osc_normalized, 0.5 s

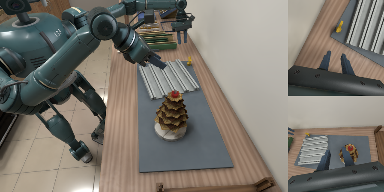R 588 121 335, 41 59 -70, 82 -57 1, 34. L 437 650 119, 28 -18 -94, -57 -82 -1, 30. Base. Camera 808 -248 635, -42 54 -73, 81 59 -4

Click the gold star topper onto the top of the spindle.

[0.002, 0.002, 0.000, 0.000, 0.000, 0.000, 0.38, 0.000, 0.000, 0.000, 0.000, 0.000, 0.000, 0.45, -0.166, 0.235, -0.319]
